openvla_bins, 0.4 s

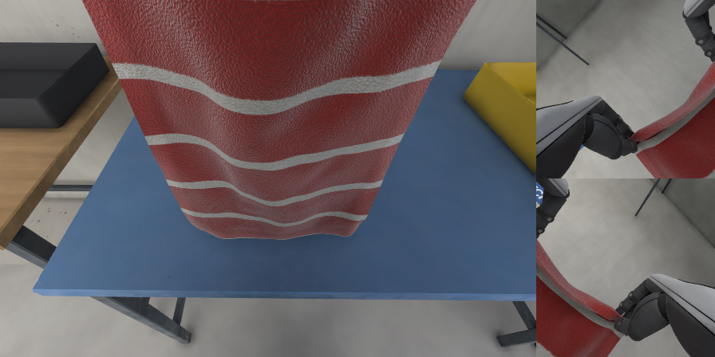R 105 -217 -1, 0 -16 99, 0 -99 -16, 2, tips 13 35 124, 22 50 126, 4 52 126. L -101 -218 -1, 0 -16 99, 0 99 16, 1, tips 13 -34 125, 19 -49 125, 4 -51 126. Base. Head 0 50. Camera 407, 0 -64 -77

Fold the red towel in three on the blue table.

129 114 176 139 128 128 0 128 128 128 128 128 128 128 128 128 128 115 177 139 128 128 0 128 128 128 128 128 128 128 128 128 128 128 128 128 128
